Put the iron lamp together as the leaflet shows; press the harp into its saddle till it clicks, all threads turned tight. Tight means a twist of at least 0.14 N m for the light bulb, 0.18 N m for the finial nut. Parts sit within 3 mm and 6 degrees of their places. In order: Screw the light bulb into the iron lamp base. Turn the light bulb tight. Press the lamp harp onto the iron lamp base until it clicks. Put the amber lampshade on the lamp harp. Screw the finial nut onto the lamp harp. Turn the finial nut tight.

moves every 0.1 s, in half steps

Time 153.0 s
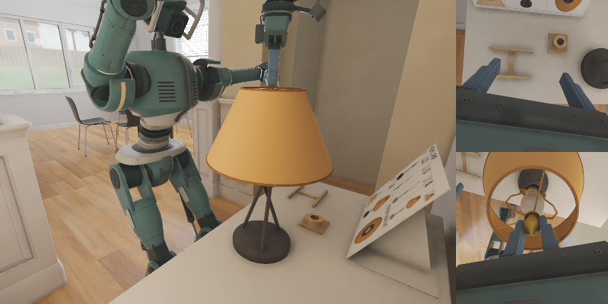C518 R526505393500600500473500404025e453461384 L569564461539582458427500431100e547497555

R505500504501610502500
R504500502500610503500
R504500502500610503500e498478521
R504500502500610503500
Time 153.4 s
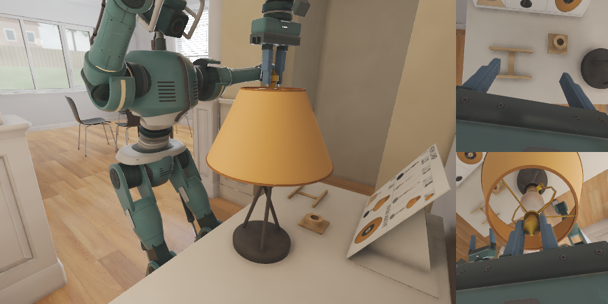C518 R526505393500600500416500445025e452457387 L569564461539582458427500431100e547497555

R504500502500610503500
R504500502500610503500
R504500502500612503500
R503500500500610503500e502492513
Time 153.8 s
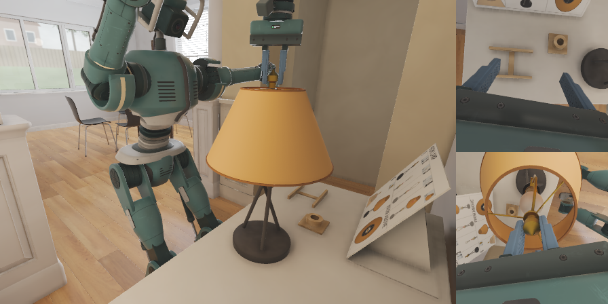C518 R527505393500600500406500534025e451454390 L569564461539582458427500431100e547497555

R501500502500608503500
R501500502501610504500
R501502502501602504500
R501500502500564503500
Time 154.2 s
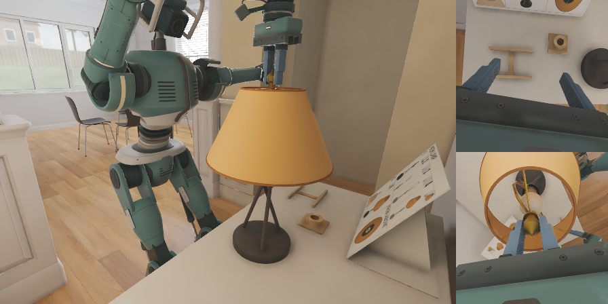C518 R527505393500600500455501589025e451452394 L569564461539582458427500431100e547497555

hold
hold
hold
R501500504502454499510
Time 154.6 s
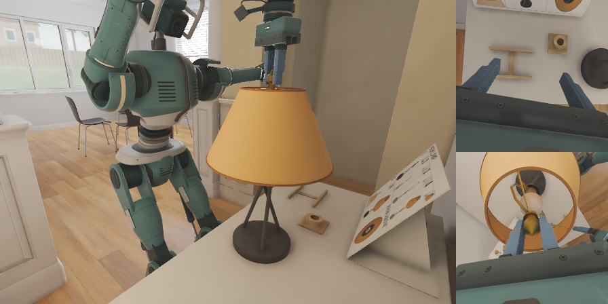C518 R527505393500600499456501590026e451451395 L569565461539582458427500431100e547497555

R501500504502408499509
R499502498500388500500
R500500497500388497500
R499500498500388497500
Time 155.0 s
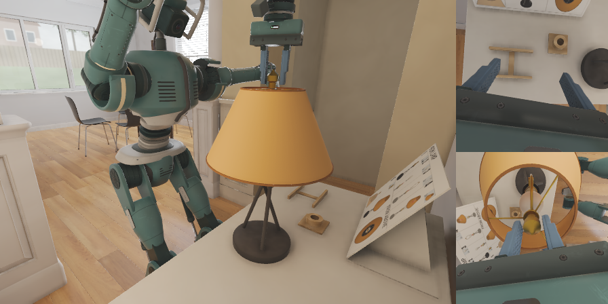C518 R527505394500600500404500529034e452455390 L569565461539582458427500431100e547497555

R499500498500390497500
R500500500499390498500e502514486
R502500499500388497500
R500500500500390497500
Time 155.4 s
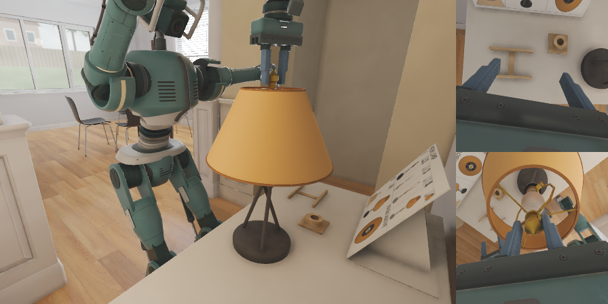C518 R527505394500600500414500449034e452458386 L569565461539582458427500431100e547497555

R500500500500388497500
R500500500499388498500
R500500500499388498500e503512490
R500500500500388497500
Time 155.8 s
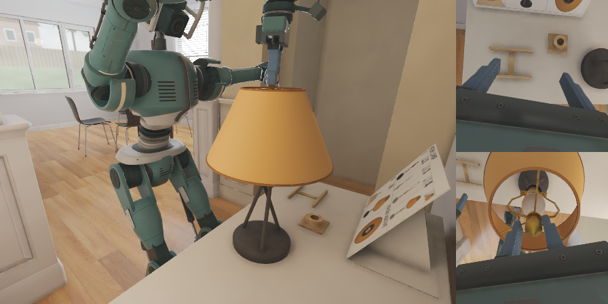C518 R527505394500600500480500402034e453462383 L569564461539582458427500431100e547497555

R499500498500388497500
R500500500500390497500
R500500500502390499500
R500500500500388500500e505512497
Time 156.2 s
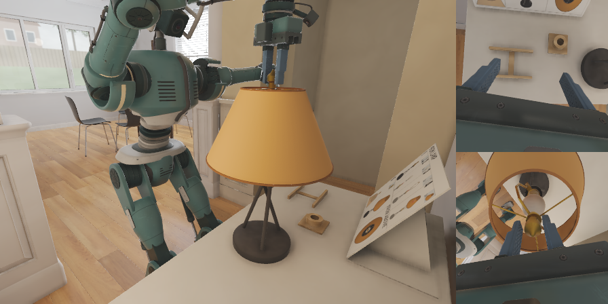C518 R527505394500600500559500419034e454466380 L569565461539582458427500431100e547497555

R500500500499390498500
R500500500500390497500
R499500498500388497500
R500500500500388497500
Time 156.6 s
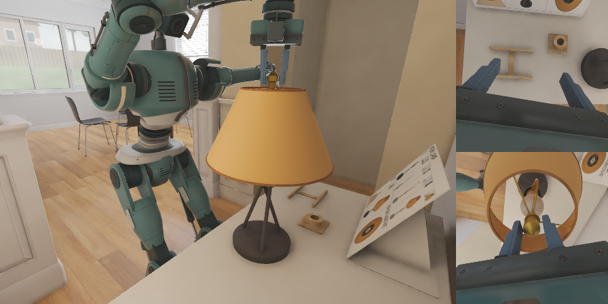C518 R527505393500600500597500478034e455469379 L569565461539582458427500431100e547497555

R500500500500388497500e505510497
R500500500499388498500
R500500500499396498500
R500500500500436500500
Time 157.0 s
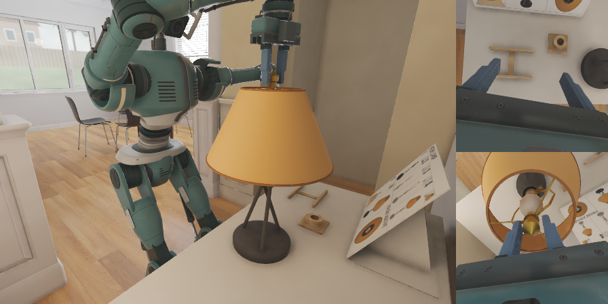C518 R527505393500600500583500555034e456471378 L569565461539582458427500431100e547497555

R500502500500476500500
R500500500500496500500
hold
R500500500500508500485
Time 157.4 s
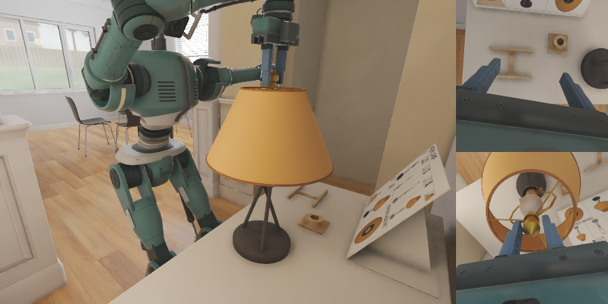C518 R527505393500600500577500564034e456472378 L569565461539582458427500431100e547497555

R501500502500542500500
R500500500501578502500
R501500502501596502500
R501500502500600503500e496482508
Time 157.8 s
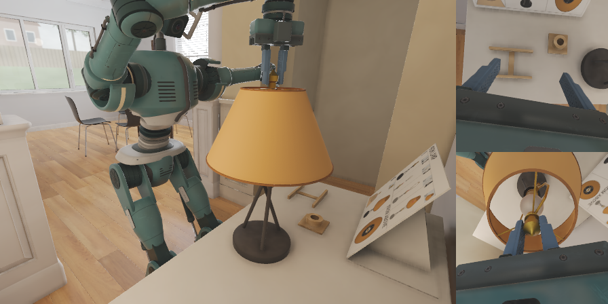C518 R527505393500600500599500512025e456471378 L569565461539582458427500431100e547497555

R501500502500600503493
R502500503500600503504
R502500503500600503500
R502500503500600503500
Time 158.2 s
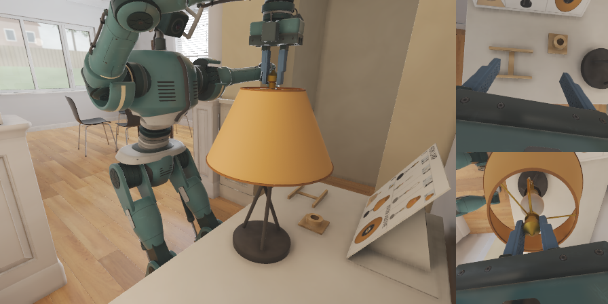C518 R527505393500600499581499441025e455468379 L569564461539582458427500431100e547497555

R502500503501600502500
R502500503501600502500
R502500503501600502500e496482512
R502500503502600503500
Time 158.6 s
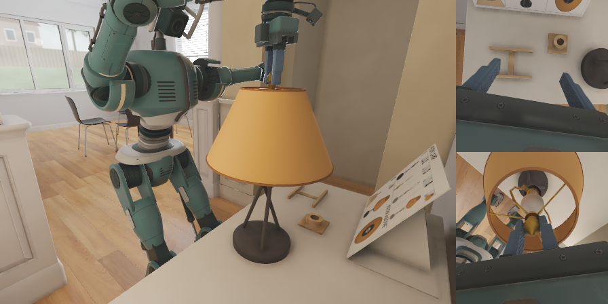C518 R527505393501600499520499402025e453465381 L569565461539582458427500431100e547497555

R502500503502600503500
R502500503501600502500
R502500503501598502500
R502500503501596502500
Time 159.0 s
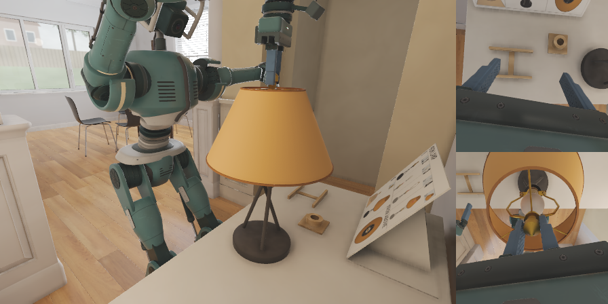C518 R527505393500600500448500415025e453462383 L569564461539582458427500431100e547497555

R502500503501580502500
R502500503501562502500
R502500503501554502500e500486514
R502500503500552503500
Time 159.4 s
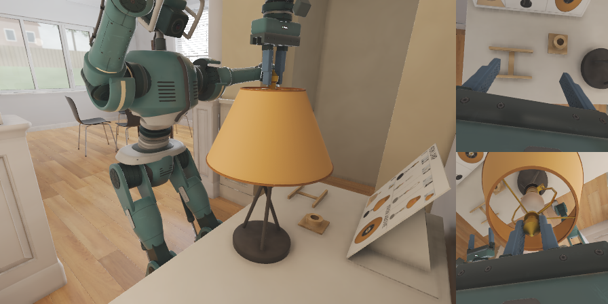C518 R527505393500600500415500448025e452459385 L569565461539582458427500431100e547497555

R502500503500552503500
R502500503500550500500
R502500503500540500500
R500500500500492500500
